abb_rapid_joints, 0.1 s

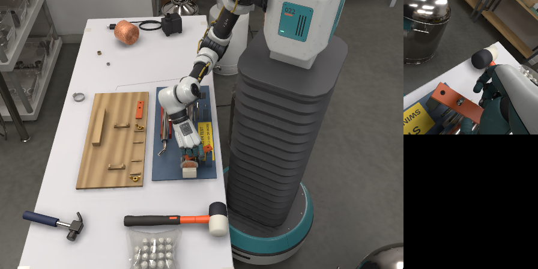R joints -17 23 118 53 -73 -43, 308 -203 837, -4 12 -99, 60 79 7, 27, tips 16 18 106, 17 76 107, 6 43 74, -10 40 66, -21 39 60. Torso joints 441. Base. Camera 1017 189 1870, -58 -30 -76, -46 89 0
MoveAbsJ [-16.7,22.6,118.2,53.4,-72.6,-42.6], vmax, fine, tool0;
g_MoveTo 27.3;
Set_thumb [16.2,17.6,106.3];
Set_index [16.6,76.5,107.3];
Set_middle [6.4,43.3,73.9];
Set_ring [-10.2,40.2,66.0];
Set_little [-21.2,38.7,59.7];
Set_torso [441.4];
Set_base [0.0,0.0,0.0];

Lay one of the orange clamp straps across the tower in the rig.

MoveAbsJ [-16.4,21.3,115.6,53.1,-71.8,-45.0], vmax, fine, tool0;
g_MoveTo 27.0;
Set_thumb [16.0,17.1,106.0];
Set_index [16.6,76.5,107.2];
Set_middle [6.3,43.8,73.8];
Set_ring [-10.4,40.2,65.7];
Set_little [-21.0,38.8,59.1];
